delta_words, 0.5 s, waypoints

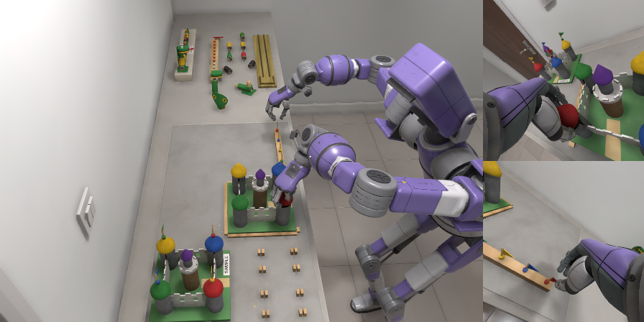R 132 1039 1334, 0 100 0, -100 0 1, 15, tips 15 32 125, 23 61 125, 6 61 125, -10 40 67. L 121 998 865, 0 100 0, 73 0 69, 48, tips 15 -13 124, 24 -77 125, 6 -77 125, -11 -43 56. Base. Camera 1976, -1 69 72, 100 2 0

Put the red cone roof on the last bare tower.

R right 0t500500500i500500500m500500500r500500500 L left 1 down 17 tipaway 2 close 15t501488499i499506499m500506499r500500500
